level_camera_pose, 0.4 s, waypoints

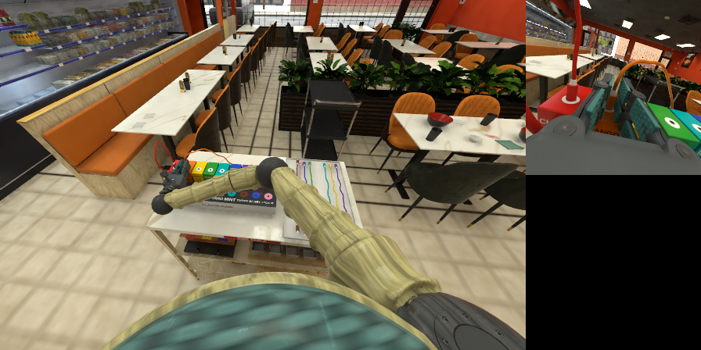R -390 622 674, 10 -4 99, 99 1 -10, 14. Base. Head -11 46. Camera 1689, 0 72 70, 100 0 0
R403656419510496599599501490014 B500500500 E500500

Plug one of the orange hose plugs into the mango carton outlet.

R403656419510499599599500490000
